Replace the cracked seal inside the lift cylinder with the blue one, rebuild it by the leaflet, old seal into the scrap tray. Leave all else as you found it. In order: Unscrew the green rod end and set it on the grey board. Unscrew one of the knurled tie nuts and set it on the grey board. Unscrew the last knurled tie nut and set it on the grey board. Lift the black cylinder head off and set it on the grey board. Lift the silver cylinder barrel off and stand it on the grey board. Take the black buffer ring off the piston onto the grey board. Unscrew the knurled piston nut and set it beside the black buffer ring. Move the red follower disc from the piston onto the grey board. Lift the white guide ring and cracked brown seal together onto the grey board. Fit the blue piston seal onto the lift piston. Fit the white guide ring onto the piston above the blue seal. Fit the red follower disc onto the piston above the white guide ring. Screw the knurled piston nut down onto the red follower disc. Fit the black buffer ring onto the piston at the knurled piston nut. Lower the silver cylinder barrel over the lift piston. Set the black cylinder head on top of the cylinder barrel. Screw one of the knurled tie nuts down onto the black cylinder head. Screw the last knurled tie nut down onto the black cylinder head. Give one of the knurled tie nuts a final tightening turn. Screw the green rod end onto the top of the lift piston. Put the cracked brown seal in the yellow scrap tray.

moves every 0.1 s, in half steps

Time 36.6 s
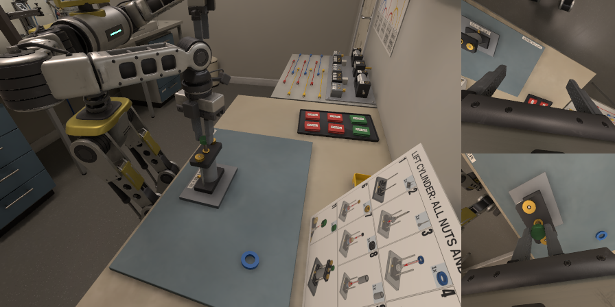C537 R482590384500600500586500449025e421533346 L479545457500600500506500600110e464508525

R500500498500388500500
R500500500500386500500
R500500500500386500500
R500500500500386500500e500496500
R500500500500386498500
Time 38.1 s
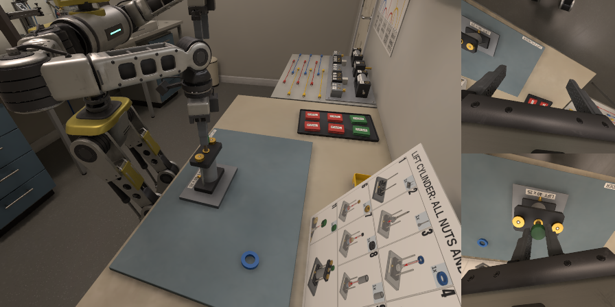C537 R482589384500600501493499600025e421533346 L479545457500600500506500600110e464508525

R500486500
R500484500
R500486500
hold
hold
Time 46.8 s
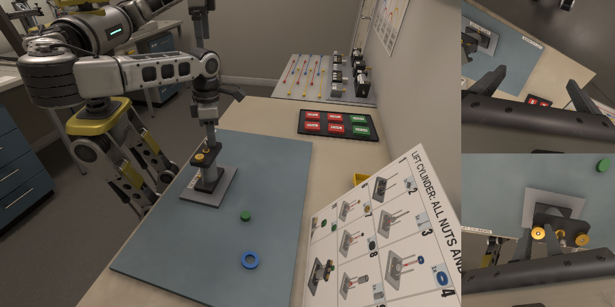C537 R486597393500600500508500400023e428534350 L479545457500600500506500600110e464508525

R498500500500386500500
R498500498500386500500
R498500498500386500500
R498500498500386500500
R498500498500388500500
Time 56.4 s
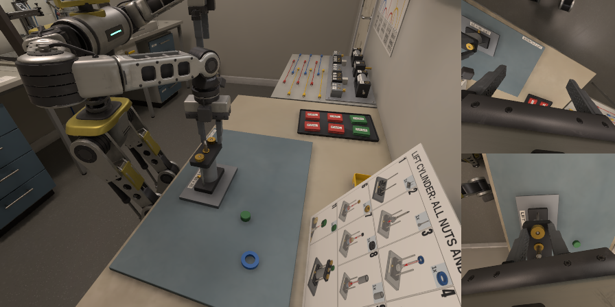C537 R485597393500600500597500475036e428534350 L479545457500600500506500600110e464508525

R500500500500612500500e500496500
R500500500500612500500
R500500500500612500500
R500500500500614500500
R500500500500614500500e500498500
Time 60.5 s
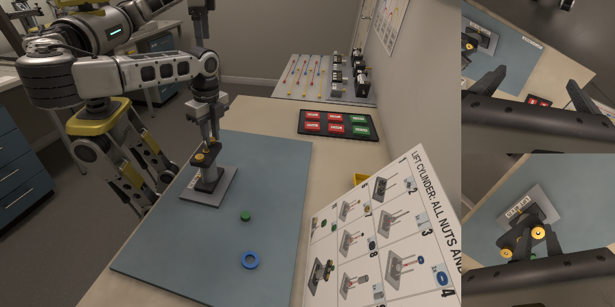C537 R485597393500600500560500580024e428534350 L479545457500600500506500600110e464508525

R500500498500386500500
R500500498500386500500
R500500500500412500500e502494502
R500500500500456500500
hold
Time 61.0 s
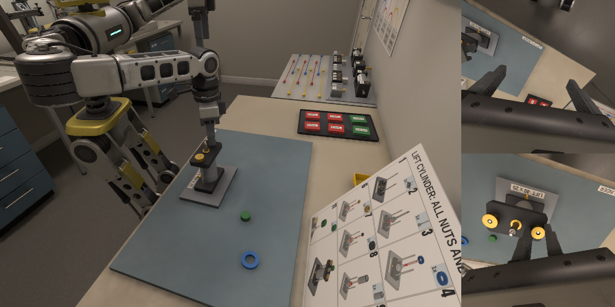C537 R485597393500600500484500599024e428533350 L479545457500600500506500600110e464508525

hold
hold
R500500500500500500512
hold
hold
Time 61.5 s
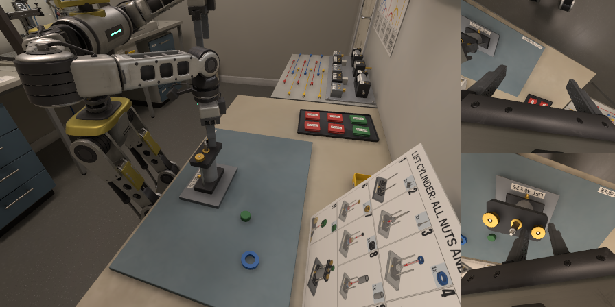C537 R485597393500600500482500598036e428533350 L479545457500600500506500600110e464508525

hold
R500500500500526500500
R500500500500570500500
R500500500500602500500
R500500500500612500500
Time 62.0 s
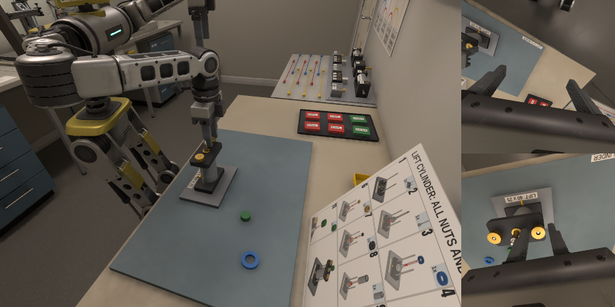C537 R485597393500600500526500597036e428534350 L479545457500600500506500600110e464508525

R500500500500612500500
R500500500500612500500e500496500
R500500500500612500500
R502500500500612500500
R502500500500614500500
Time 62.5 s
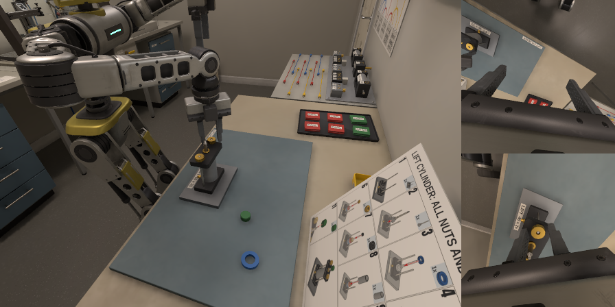C537 R485597393500600500599500517036e428534350 L479545457500600500506500600110e464508525

R500500500500614500500e500498500
R498500500500612500500
R500500500500612500500
R500502500500612500500e498494500
R500500500500612500500
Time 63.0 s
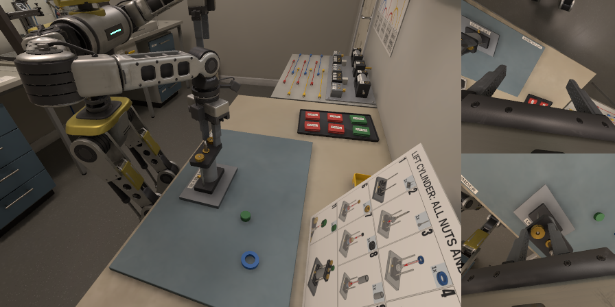C537 R485597393500600500572500430036e428533350 L479545457500600500506500600110e464508525

R500498500500614500500
R500498500500614500500
R500502500500612500500
R500502500500612500500
R500500500500612500500e500496500
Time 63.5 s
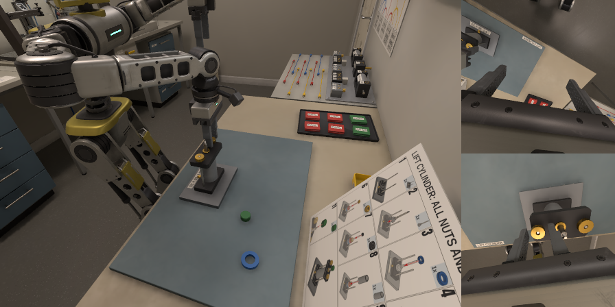C537 R485597393500600500476500403036e428534350 L479545457500600500506500600110e464508525

R500498500500614500500
R500500500500614500500
R500502500500612500500
R500500500500612500500e502492502
R500498500500612500500
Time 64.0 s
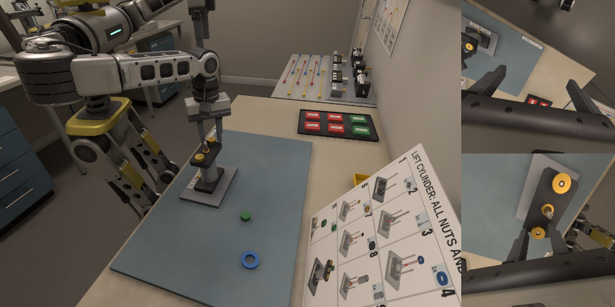C537 R485597393500600500402500482036e428533350 L479545457500600500506500600110e464508525

R500498500500590500500
R500500500500548500500
R500502500500516502464
hold
R500500500500500500500
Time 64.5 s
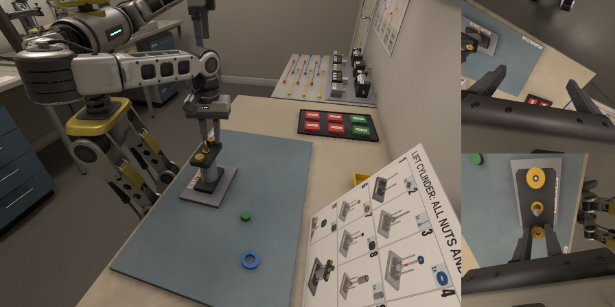C537 R485597393500600500401500514023e428532351 L479545457500600500506500600110e464508525

hold
R500500500500474500500
R500500500500430500500
R500500500500398500500
R500500500500388500500
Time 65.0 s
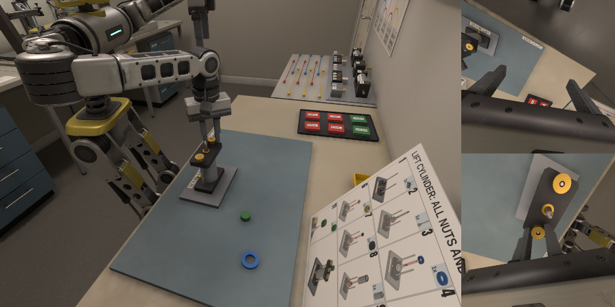C537 R485597393500600500408500461023e428533350 L479545457500600500506500600110e464508525

R500500500500388500500e500500500
R500500500500388500500
R500500500500386500500
R500500500500386500500e500500500
R500500500500386500500
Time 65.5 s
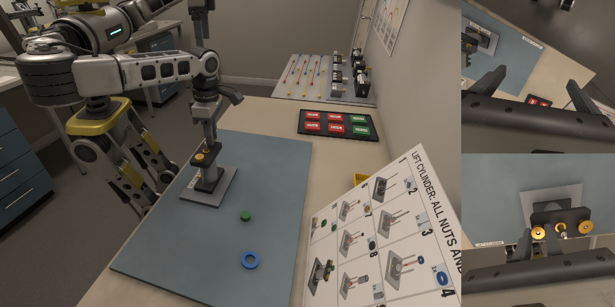C537 R485597393500600500487500401023e428533350 L479545457500600500506500600110e464508525

R500500500500386500500
R500500500500386500500
R500500500500386500500e498494500
R500500500500388500500
R500500498500388500500
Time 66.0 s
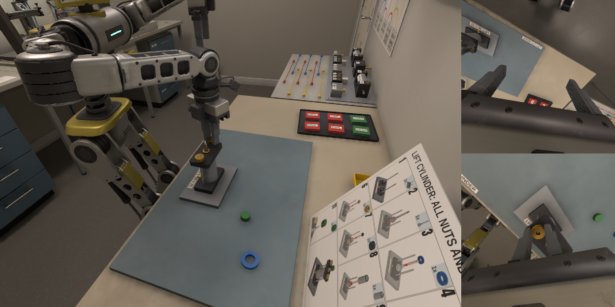C537 R485597393500600500579500439023e428533350 L479545457500600500506500600110e464508525

R500500498500386500500
R500500498500386500500
R500500498500386500500e500496500
R500500498500386500500
R500500498500386500500
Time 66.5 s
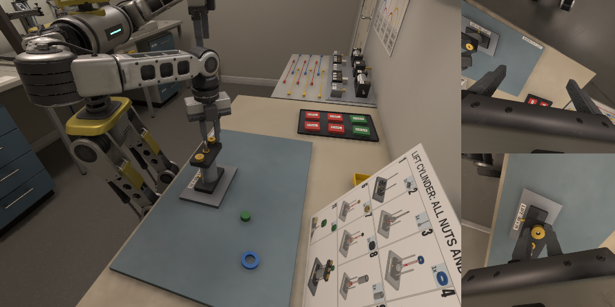C537 R485597393500600500596500529023e428533350 L479545457500600500506500600110e464508525

R500500498500388500500
R500500498500388500500
R500500500500386500500
R500500500500386500500e500496500
R500500500500386500500
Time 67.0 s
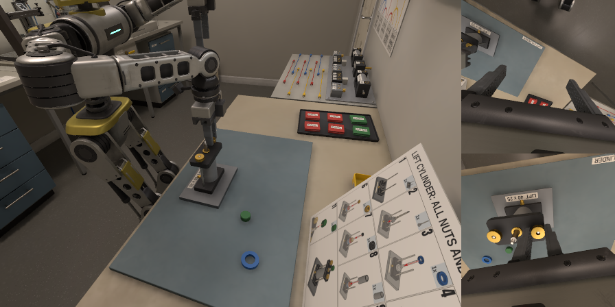C537 R485596393500600501512500599023e428534350 L479545457500600500506500600110e464507525

R502500500500412500500
R500500500500456500500
hold
hold
R500492500
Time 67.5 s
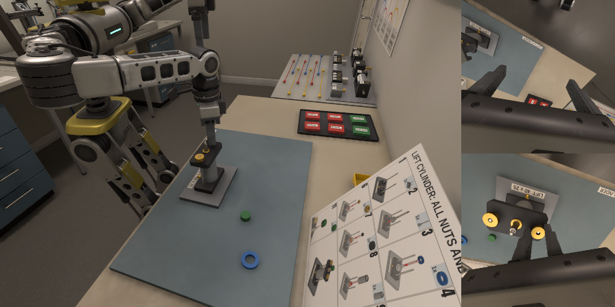C537 R485597393500600500482500598023e428534350 L479545457500600500506500600110e464507525

R500482500
R500470500
R500460500
R500458500
R500466500
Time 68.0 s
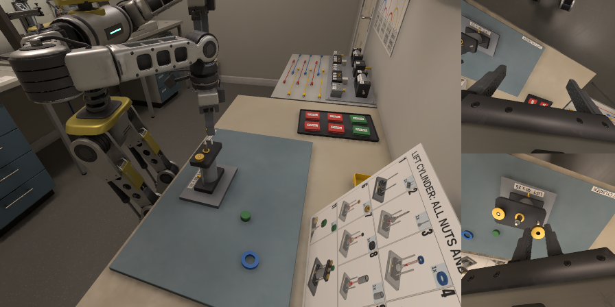C537 R485588393500600500483500598023e428531350 L479545457500600500506500600110e464507525

R500482500
R500494500
hold
hold
R500486498
R498472489498504500500
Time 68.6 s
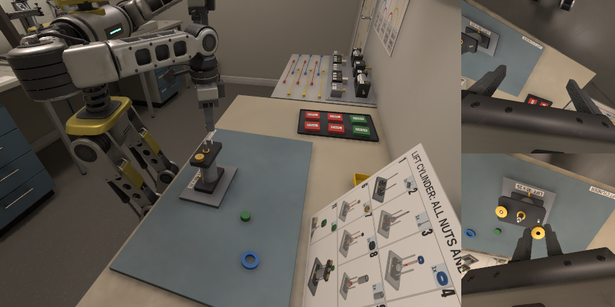C537 R485584393500600500483500599023e428530350 L479545457500600500506500600110e464507525

R494468464498530500500
R489476439500558500500
R485490418500576500500e450496474
R484502410500586500500
R484514410500590500500
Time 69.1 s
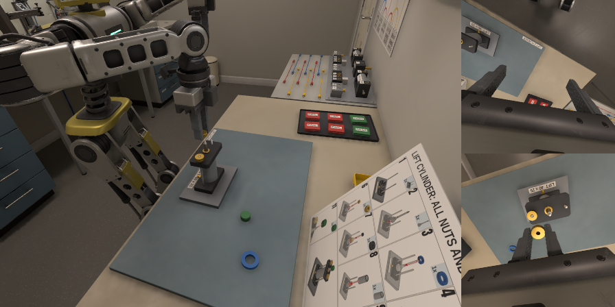C537 R482580376500600500535500594023e418529345 L479545457500600500506500600110e464508525

R484524412500590500500
R485536416500588500500
R486544420498588500500
R485554426498590500500
R489562431500590500500
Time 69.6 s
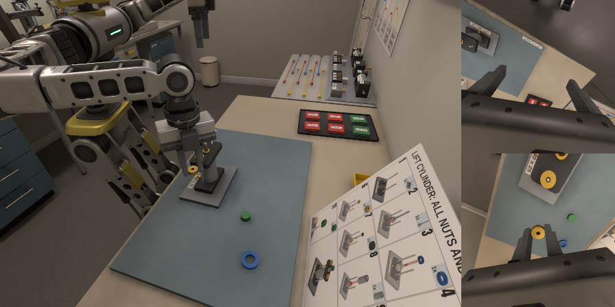C537 R478592353500600500596500529023e407534341 L479545457500600500506500600110e464508525

R488570435500590500500
R489576437500590500500
R489578439498590500500e494510497
R489578439498588500500e502508500
R490578445498584498500e508512501
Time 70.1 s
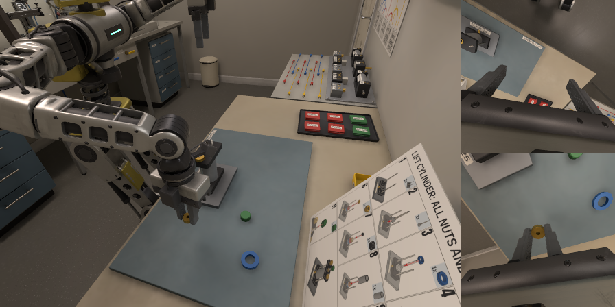C537 R475613336499600500586501449023e406537341 L479545457500600500506500600110e464508525

R491576451500576498500
R494566468500546500500
R499552486500516500500
R500534498
R500518500
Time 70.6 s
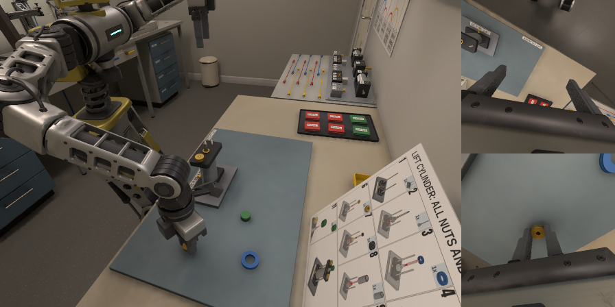C537 R474627330500600500568500427023e409541342 L479545457500600500506500600110e464508525

R500508500
R500502500500500500516
hold
hold
hold
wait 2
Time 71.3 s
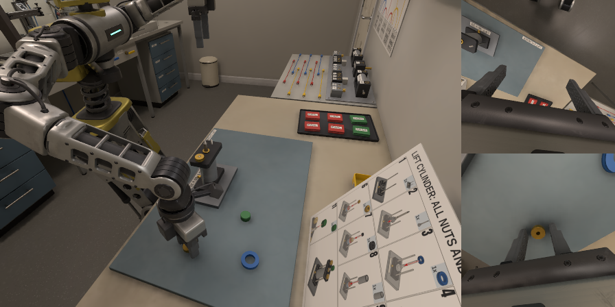C537 R473628330500600500568500427039e410542342 L479545457500600500506500600110e464508525

R500486500
R500470502
R501450506500508500500
R503440517500522500500
R504440531500550500500
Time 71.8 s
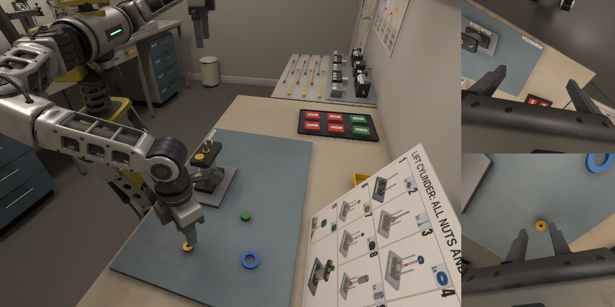C537 R474618332500600500562500422039e406539341 L479545457500600500506500600110e464508525

R504446543500574500500
R505450550500588500500
R507452552500592502500
R506452554500592502500
R506454554500592500497e504484501 Le500498500
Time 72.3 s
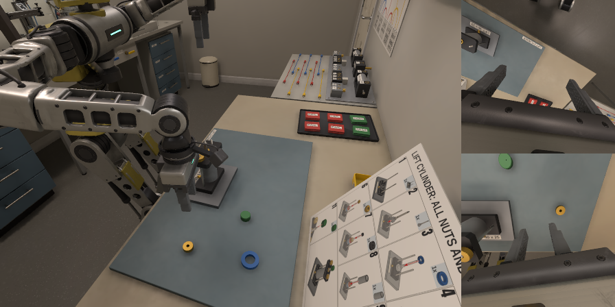C537 R475603346500600500482500402038e405537340 L479545457500600500506500600110e464508525

R506452554500592500497
R506452554502590500500
R506454554500590500500
R506452554500592500500
R506452554500592500500
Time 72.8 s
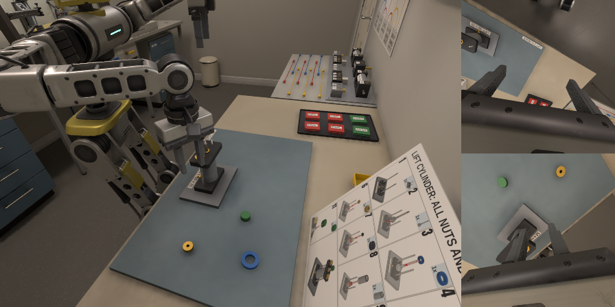C537 R477590361500600500415500448036e407534341 L479545457500600500506500600110e464508525

R506452554502592500500
R506456554502590500500
R505462550500586500500e521482508
R505488540500568500500e519486508
R503514529500548500500
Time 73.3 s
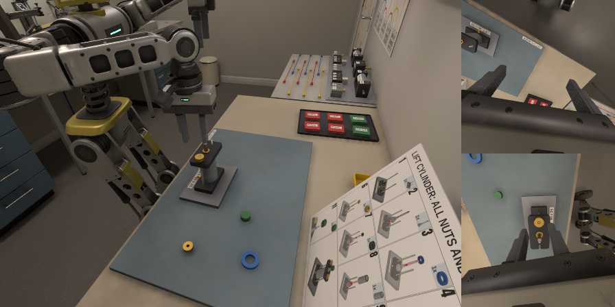C537 R479582373501600500401501514036e413530343 L479545457500600500506500600110e464508525

R501528514502526502500
R501526504
R500518500
hold
hold
hold
